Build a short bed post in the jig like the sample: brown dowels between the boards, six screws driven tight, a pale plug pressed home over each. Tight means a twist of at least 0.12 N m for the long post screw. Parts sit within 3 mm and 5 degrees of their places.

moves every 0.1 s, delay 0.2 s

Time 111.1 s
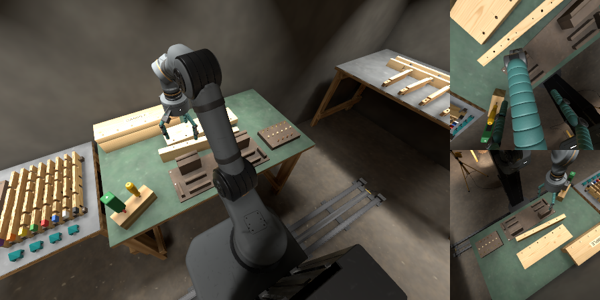C552 R446646389500600500588500548128e479552343

hold
B500495500
B500482500
B500466500
B500456500
B500455500
B500464500
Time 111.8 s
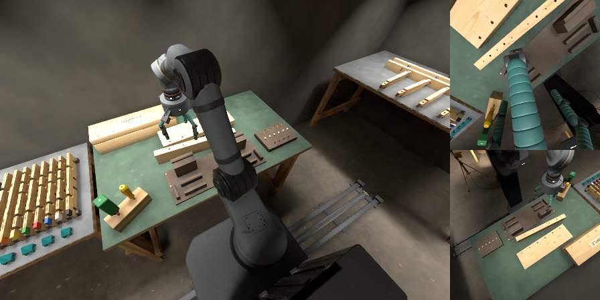C552 R447646389500600501588500548128e477552342

B500480500
hold
hold
hold
hold
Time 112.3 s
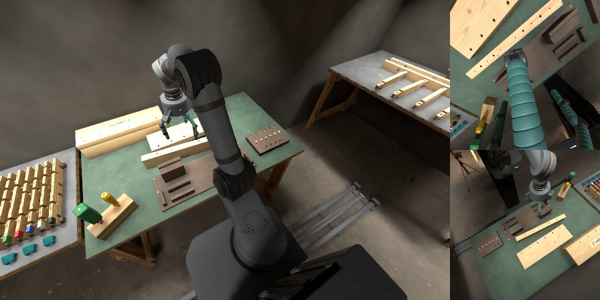C552 R446646389499600500588501548128e479552343

hold
hold
hold
R499504503500496500460
R498508506500491500460
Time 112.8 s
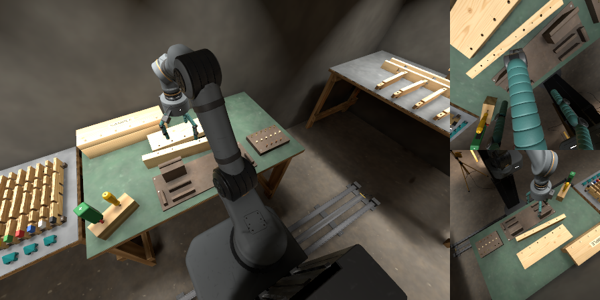C552 R446646389499600500588500548128e479552343

R497512509500487500460
R496514511500484500460
R495516512500482500464
R496516512500482500500
R496516512500483500500
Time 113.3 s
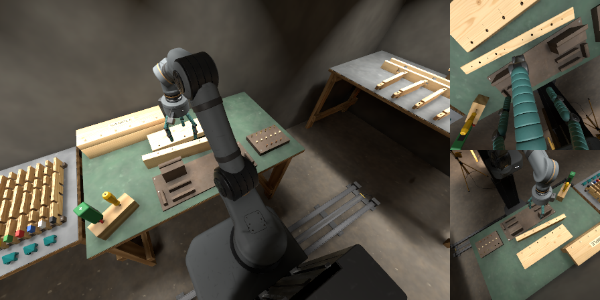C552 R445652393500600500575500566103e477555347

R496516511500483500500
R496516511500482501500
R496515511501482501500
R496515512501483500500
R496516511500483500500
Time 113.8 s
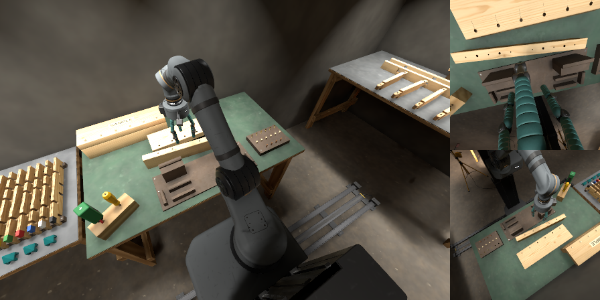C552 R443660399500600500548500587080e474562355

R496516511500483500500
R496516512500482500500
R496516512501482501500
R497516511501483501500
R496516510500483500500
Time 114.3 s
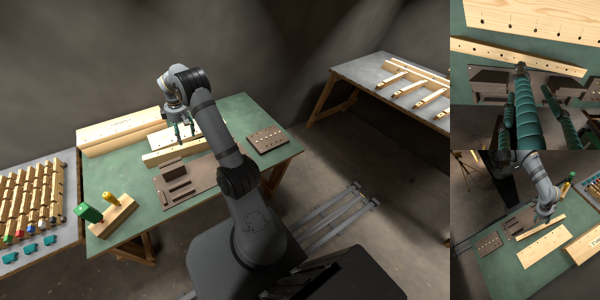C552 R440669406500600500517500599080e470571361

R496516511500483500500
R496517511500482500500
R497517511501482500500
R497517509501483501500
R497517508500484501500
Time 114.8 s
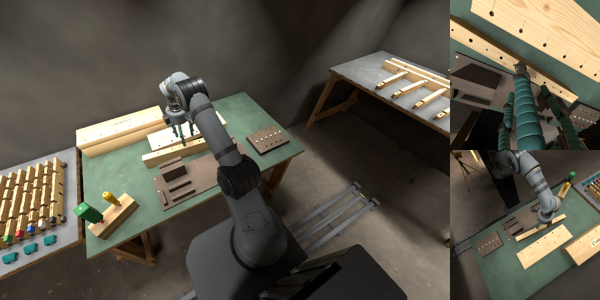C552 R438678411501600499483501599080e468580366

R498517505500488500500
R499516503501493500500
R499509501
hold
hold
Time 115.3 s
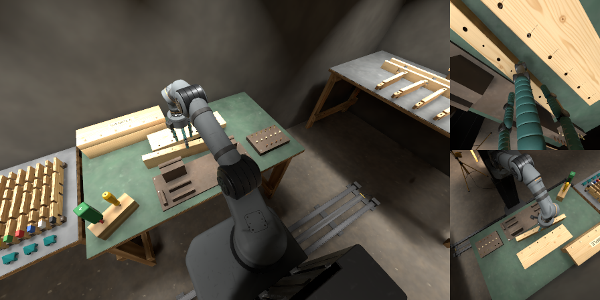C552 R437687414500600500461500592080e467589369

R500511500
R499523500
R499531500
R499533500
R500530500
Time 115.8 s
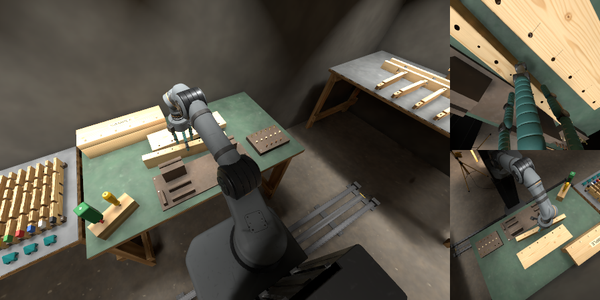C552 R437694414500600500462500592080e466592370

R500524500
R500513500
hold
hold
R500500500500500500460
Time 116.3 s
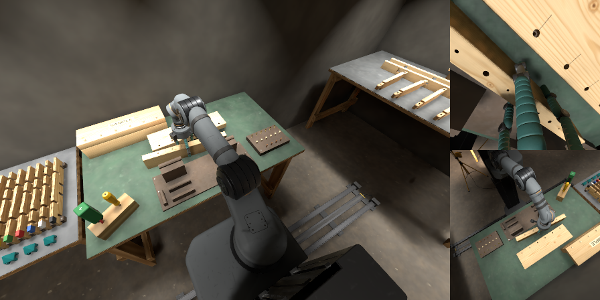C552 R437706414500600500462500592080e464602372

R499500500500500500460
R499500500500500500460
R500500500500500500460
R500500500500500500460
R500500500500500500460
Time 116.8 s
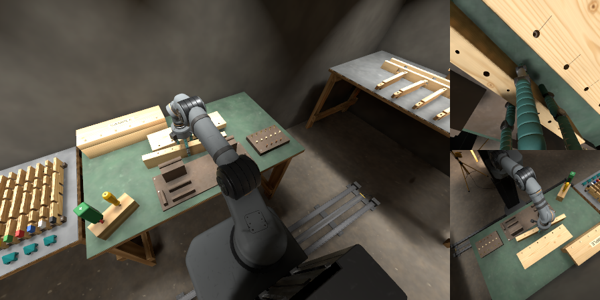C552 R437706414500600500462500592065e464602372

R501500500500500500490
R501500500500500500490
R501500500500500500490
hold
hold
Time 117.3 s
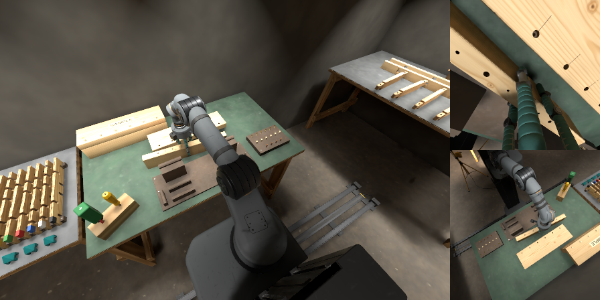C552 R437706414500600500462500593054e464601372

hold
R500495500
R500490500
R500479500
R500470499500499500500
R501457498
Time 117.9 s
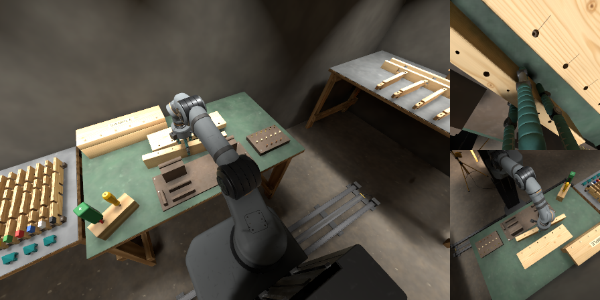C552 R437705414500600501462500592054e465600371

R503450496499499500500
R506448494499498500500
R508450490
R512453485500499500500
R516457479
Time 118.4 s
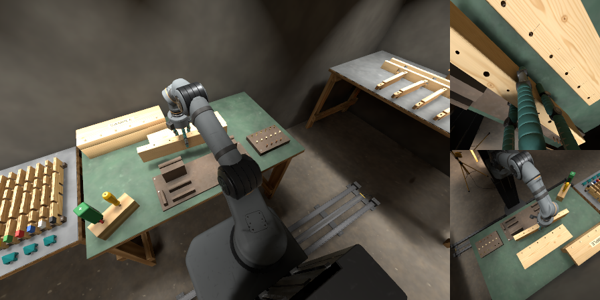C552 R438684413500600500459499591054e468584368

R522465472499498499500
R526477466
R529493464499499500500
R531505462499499500500
R531514463499498499500
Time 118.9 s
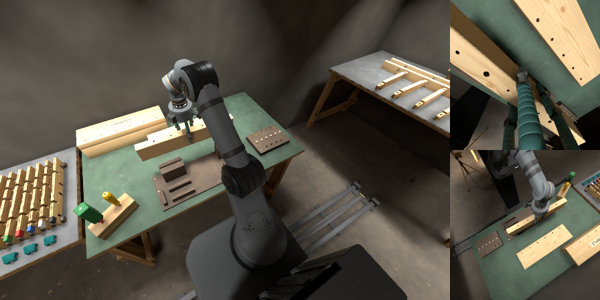C552 R448664401500600501457499590054e478563357

R528519465
R525524467498498499500
R524528469
R523530472499499499500
R520530476499499499500
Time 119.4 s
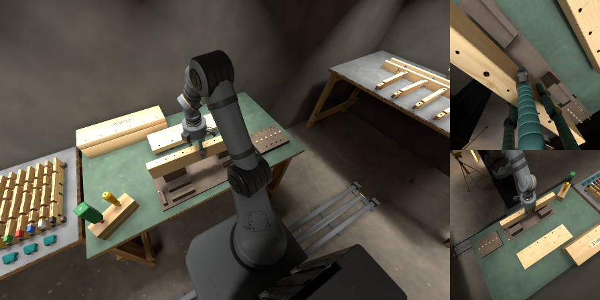C552 R463674382499600501454499589054e486555350

R513525483499498499500
R506518492
R502508497
hold
hold
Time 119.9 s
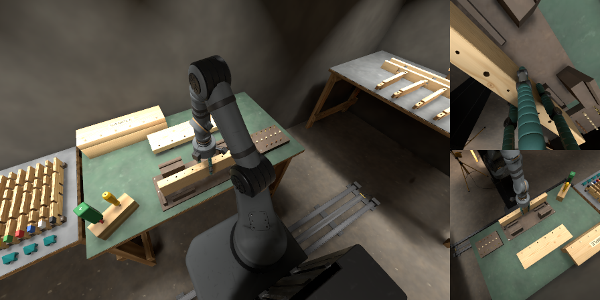C552 R472690371500600501452500588054e484561354

R500497500
hold
R500502500
R500508499499501500500
R501514498
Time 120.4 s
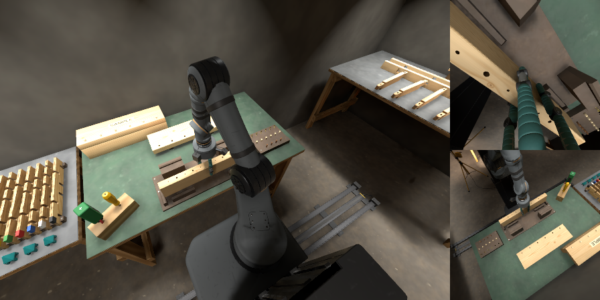C552 R472691371500600500452500588054e484561355

R501518499
R500517499
R500513499
R501509500
R501507499e501510503
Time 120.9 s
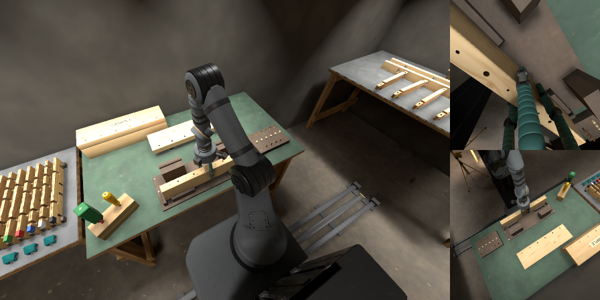C552 R472700370500600500452501588054e480568360

R500505499e501507501
Re500503500
hold
hold
R500498500500500500500
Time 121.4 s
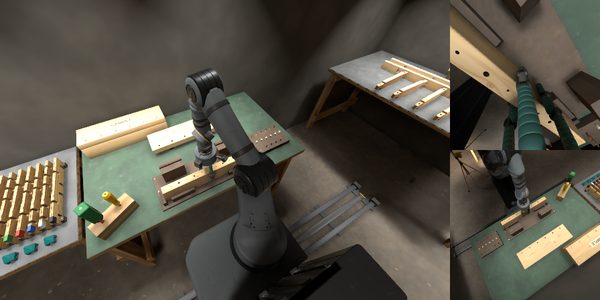C552 R472704371500600500453500588054e479572362

hold
hold
hold
hold
hold
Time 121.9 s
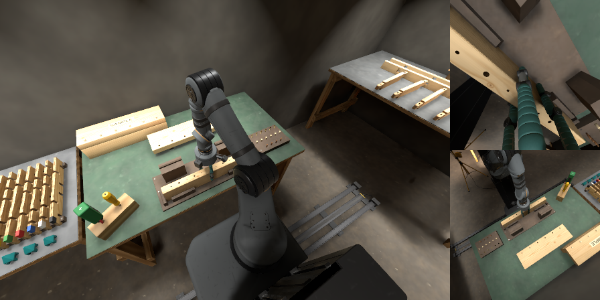C552 R472703371500600500453500588054e480572361

hold
hold
R500497500500500500517
R500500500
hold
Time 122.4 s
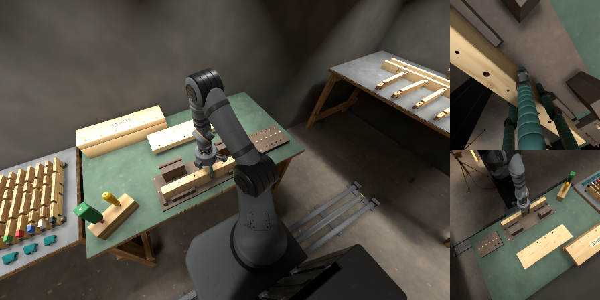C552 R472703371500600500453500588054e480572361

hold
hold
hold
hold
hold
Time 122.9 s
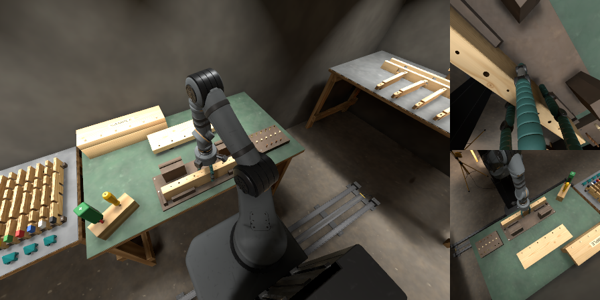C552 R472703371500600500453500588071e479572362

R500490499
R500479499
R500466499
R500458499
R500462500
R500474500
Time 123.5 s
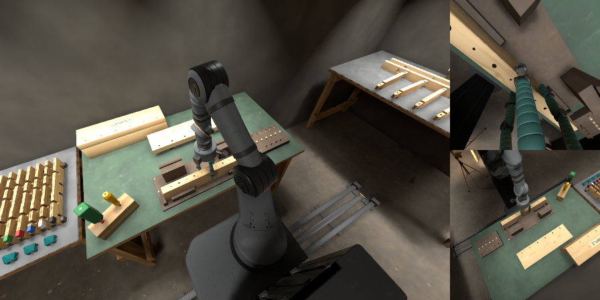C552 R472692371500600500453499588071e483565357

R500487500
hold
hold
hold
B500499500
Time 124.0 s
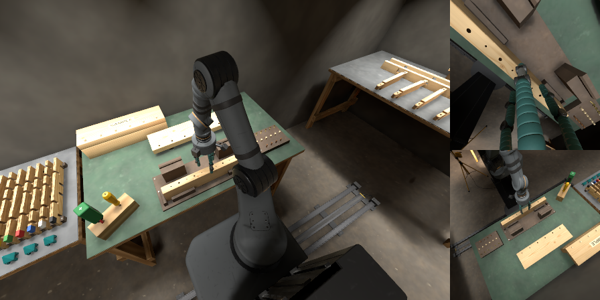C552 R472682371500600500453500588071e488556350

B500493500
B500481500
B500466500
B500454500
B500446501
B500442501
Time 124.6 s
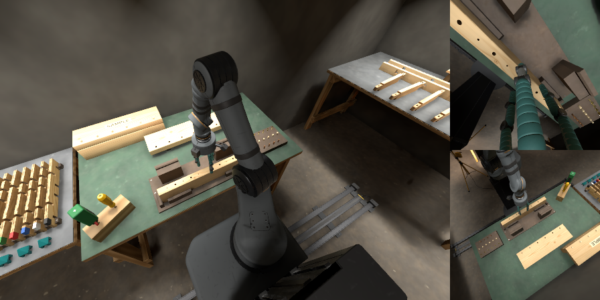C552 R473682371500600500452500588071e489556350

B500439501
B500441500
B499447500
B499456500
B500468501
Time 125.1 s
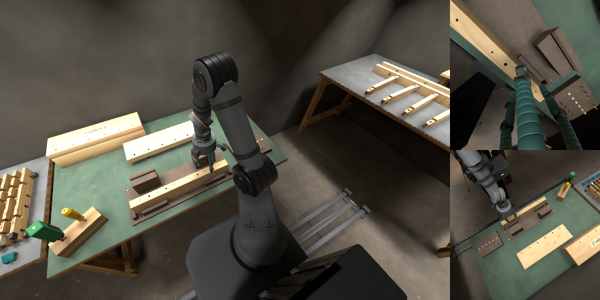C552 R472683370500600500453500588071e488556350

B500481501
hold
hold
R507499504500500500460 B500500500
R517499511500500500460
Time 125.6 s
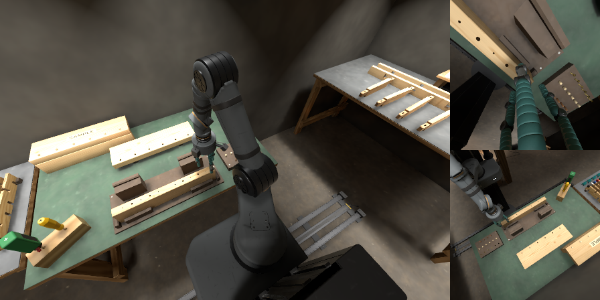C552 R472683370499600500453500588071e488556349

R530501519500500500460
R537505523500500500460
R538508524500500500462
R538510525
R539513525
